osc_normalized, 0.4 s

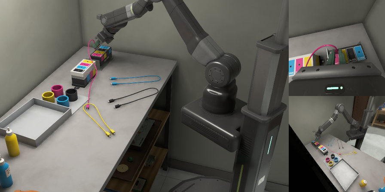R 812 118 965, 61 23 -76, 36 -93 0, 11. Base. Camera -735 1158 1810, 63 -57 -53, -67 -75 1

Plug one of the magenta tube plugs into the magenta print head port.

[0.004, 0.001, -0.035, 0.000, 0.000, 0.000, 1.00, 0.000, 0.000, 0.000]
